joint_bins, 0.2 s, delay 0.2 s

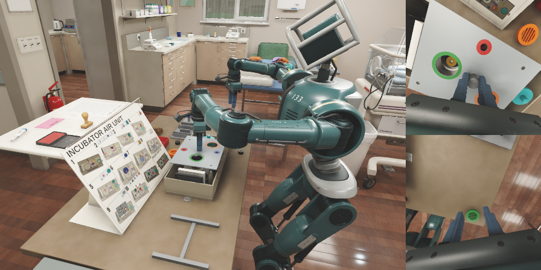R joints 89 88 -76 122 98 -101 14, 331 -388 156, 0 0 -100, 35 -94 0, 39. L joints 97 21 -93 91 -84 89 -103, 464 44 119, -1 0 -100, 11 -99 0, 21. Torso joints 372. Base. Camera 377 952 630, 7 -89 -45, -100 -9 2

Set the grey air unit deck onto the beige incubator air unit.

128 128 128 128 128 128 128 92 127 128 127 129 127 127 128 1 128 128 128 128
